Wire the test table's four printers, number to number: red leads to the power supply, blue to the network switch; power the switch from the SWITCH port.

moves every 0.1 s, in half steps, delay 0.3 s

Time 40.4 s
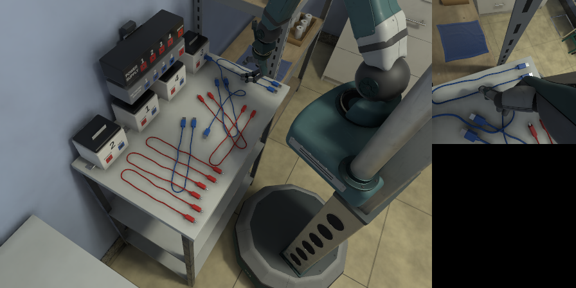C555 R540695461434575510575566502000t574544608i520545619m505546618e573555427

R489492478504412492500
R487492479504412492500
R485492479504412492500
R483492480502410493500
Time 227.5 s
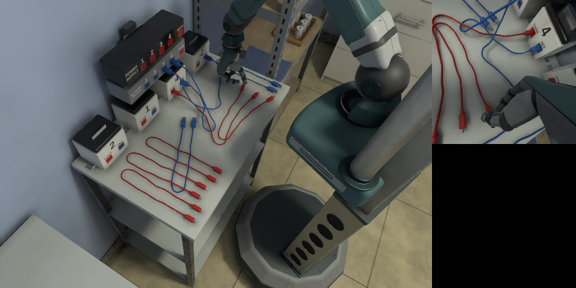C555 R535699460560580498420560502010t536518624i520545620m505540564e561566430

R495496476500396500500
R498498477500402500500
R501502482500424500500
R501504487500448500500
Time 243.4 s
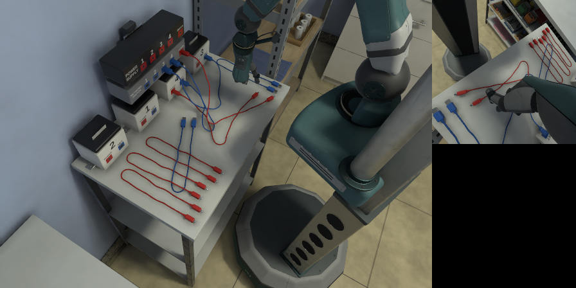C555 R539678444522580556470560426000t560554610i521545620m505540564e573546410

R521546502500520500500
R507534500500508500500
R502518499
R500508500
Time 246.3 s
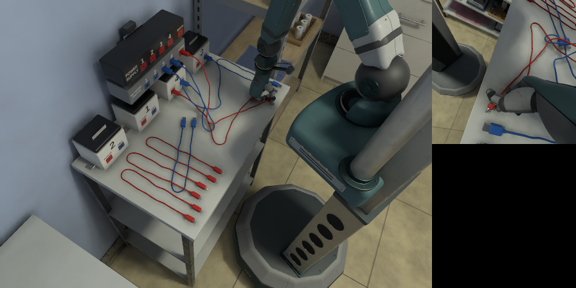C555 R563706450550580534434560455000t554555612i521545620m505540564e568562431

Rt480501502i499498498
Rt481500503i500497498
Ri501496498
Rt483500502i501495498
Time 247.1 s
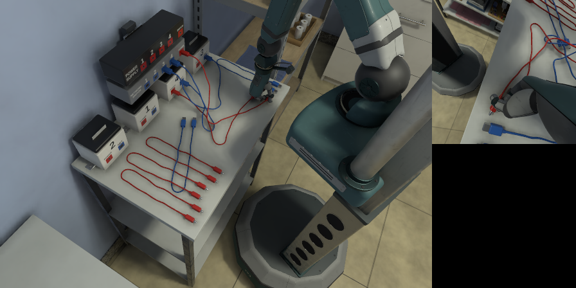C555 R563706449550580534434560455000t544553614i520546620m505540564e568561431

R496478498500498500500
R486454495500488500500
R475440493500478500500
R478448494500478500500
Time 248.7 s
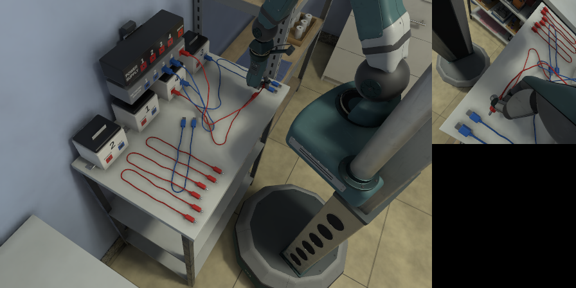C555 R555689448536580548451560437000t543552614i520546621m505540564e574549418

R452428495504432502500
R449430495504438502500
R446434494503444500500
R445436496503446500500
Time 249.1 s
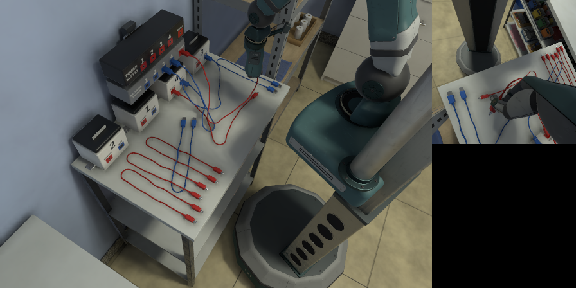C555 R543671446501578562494562422000t543552614i520546621m505540564e581542406

R444436498503448500500
R444436498503450500500
R442442498503450500500
R436452500504452502500
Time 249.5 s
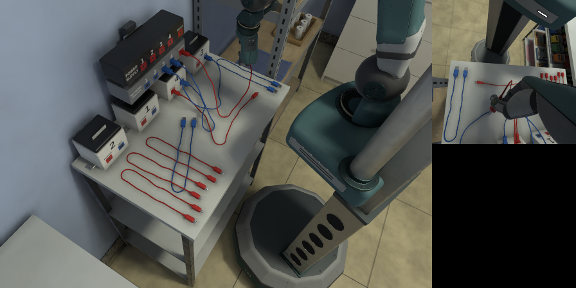C555 R531657445475577559525564427000t543552614i520546621m505540564e586538399

R430464502504456502500
R426478504503462500500
R424490508503468500500
R427502516503478500500
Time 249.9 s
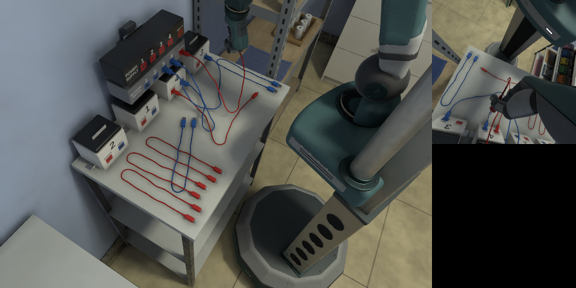C555 R520647444458576550545565440000t543552614i520546621m505540564e588538396

R434512521501488502500
R440516524
R448514523
R458510521
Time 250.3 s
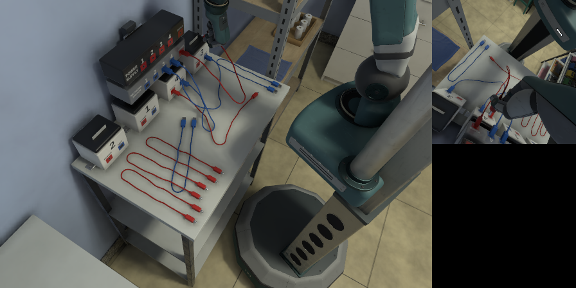C555 R502645446447575540558566453000t543552614i520546621m505540564e579541399

R467506516
R481504511
R492502506
hold
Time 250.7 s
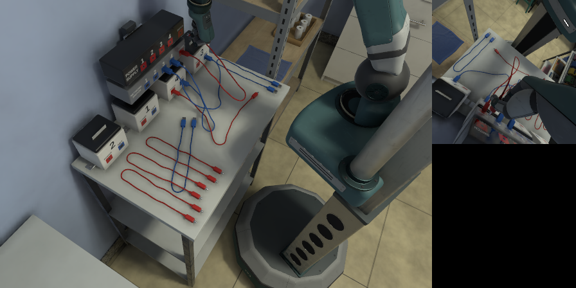C555 R492647450447575540559566454000t543552614i520546621m505540564e570546404

hold
hold
hold
hold
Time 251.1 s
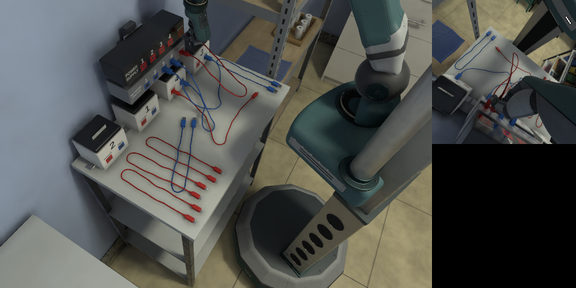C555 R490648451446574540558567454000t543552614i520546621m505540564e568548405

hold
R492500503499498498500
R486500508498498497500
R484500509
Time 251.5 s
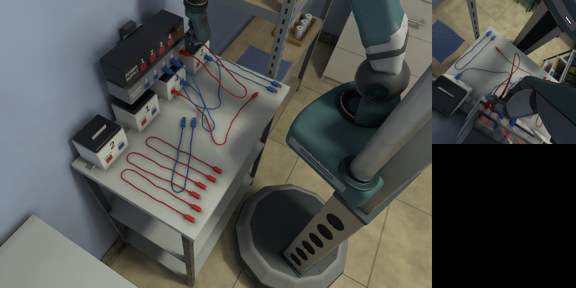C555 R490648451446574540558567454000t543552614i520546621m505540564e568547405

R489500508
R490500507
R489500508
R486502508
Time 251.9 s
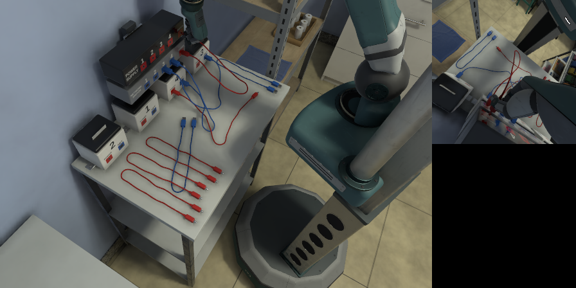C555 R487648452447576539560565454000t543552614i520546621m505540564e566549406

R484504509
R484504509
R484504512
R484506512
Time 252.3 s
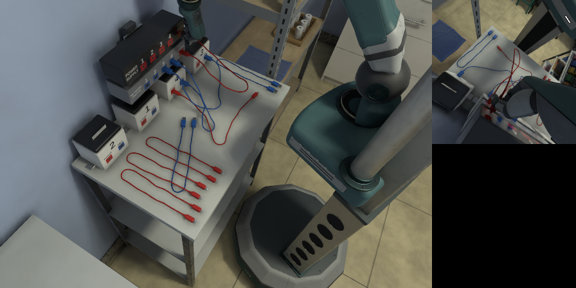C555 R486648453447576539560565454000t543554613i519547621m505540564e564550407

R484506512
hold
R486504508
hold
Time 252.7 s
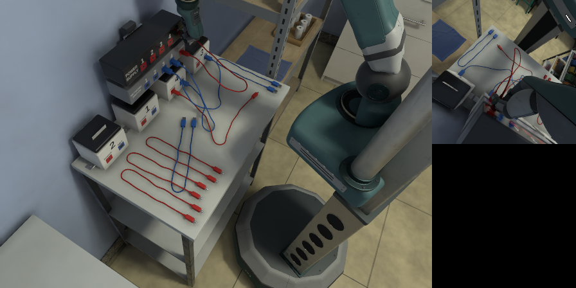C555 R485648454448576539560565453000t543554613i519548621m505540564e563551407

R489506508
R495504504
R500502500
R502502499
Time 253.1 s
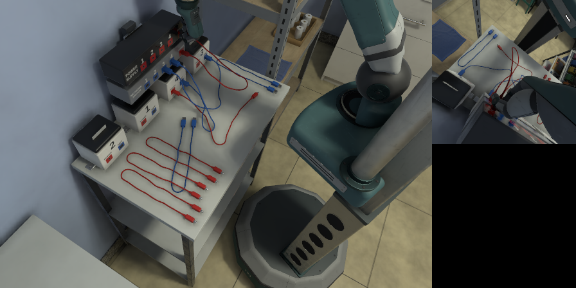C555 R485648454448576539560565453000t543555612i519548621m505540564e563552408

hold
hold
hold
hold
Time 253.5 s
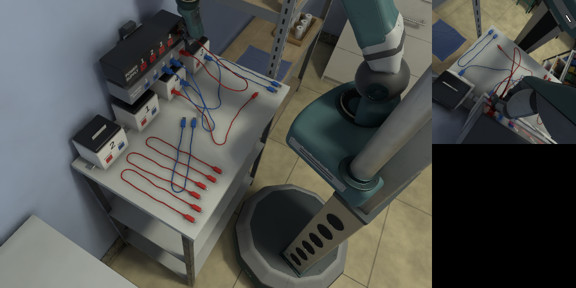C555 R485648454447575539560566454000t543553613i519547621m505540564e564551407

hold
Rt485501503i501495497
Rt500503500i501496497
Rt499505498
Rt499503499
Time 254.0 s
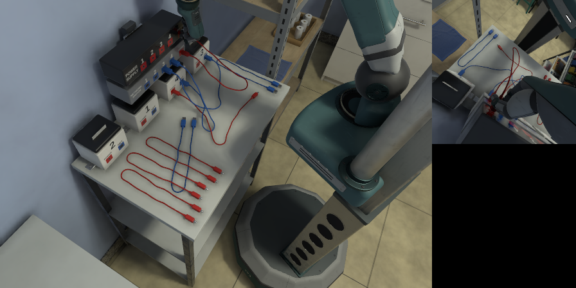C555 R485648454447575539560566454000t543553613i519547621m505540564e564551407

Rt499500500i500496497
Rt500498500
Rt500497500
hold
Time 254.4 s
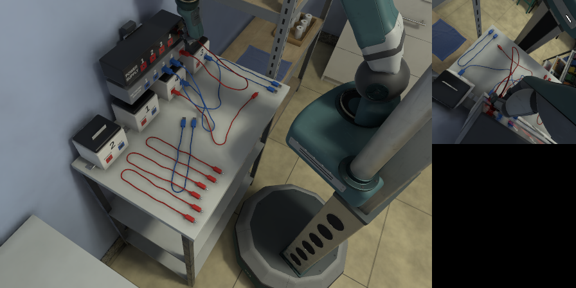C555 R485648454447575539560566454000t547554613i521547620m505540564e564551407

Rt500500499i500497498
hold
hold
Rt500506501
Rt499511498
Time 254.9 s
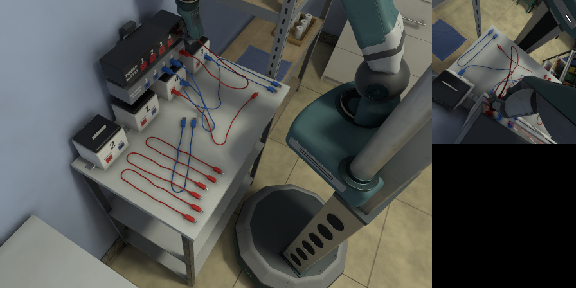C555 R485648453447576539560566454000t548552612i521546619m505540564e564551407

Rt497514496
Rt496512494
Rt498503498
Rt500492502
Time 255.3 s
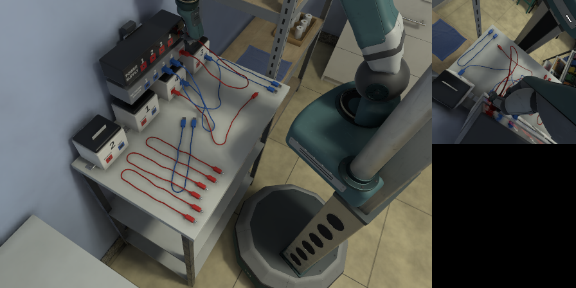C555 R485648454447576539560566454000t550557612i521546618m505540564e564551407

hold
Rt503492506i499500502
Rt521476503i498499502
Rt521474502i498498502
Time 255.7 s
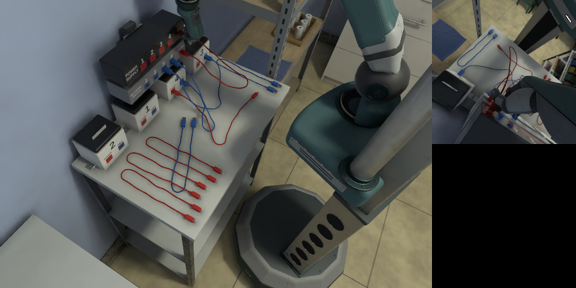C555 R485648453447576539560566454000t550560609i521545618m505540564e564551407

Rt520489495
Rt509504494i501499500
Rt503510495i502499498
Ri503505500
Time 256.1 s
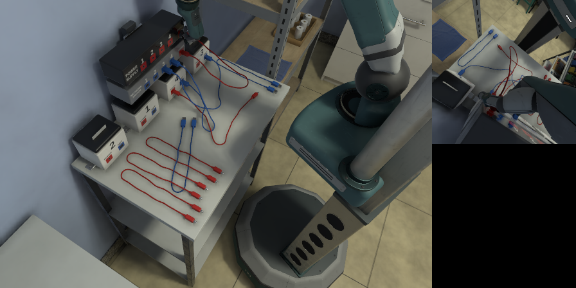C555 R485648454447575539560566454000t569535614i519545621m505540564e564551407

Ri504507500
Ri503506500
Ri501503498
Ri498499499
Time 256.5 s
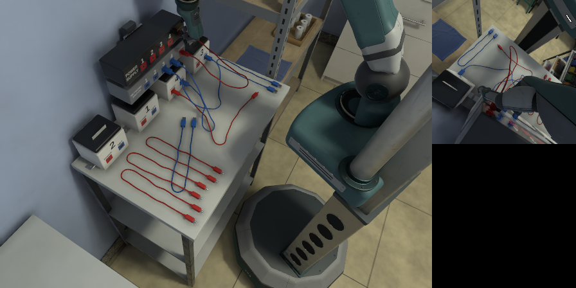C555 R484648454447575539560566454000t575544608i521547620m505540564e564551407

Ri497495500
Ri498490498
Ri499489498
R500498500i500489497
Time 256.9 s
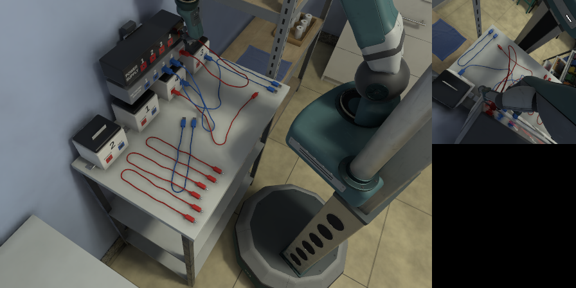C555 R485648454447575539560566454000t575544608i521548619m505540564e564551407

R503496500i499493498
R508492497i500500499
R519484489500502500500i500509502
R534476482499506498500t495504502i501511503
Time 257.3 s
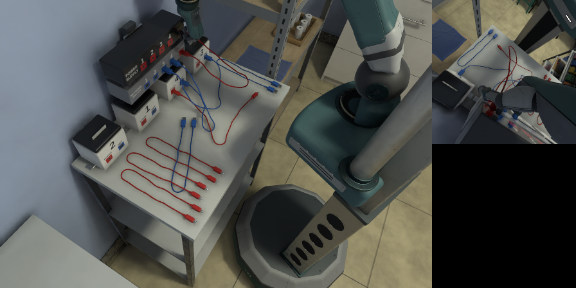C555 R485648454447575539560566454000t575544608i520537618m505540564e564551407

R558476485498520497500t490506502i501506502
R579482492496534495500t489507502
R594494500495550494500t491506501
R602506505494560492500
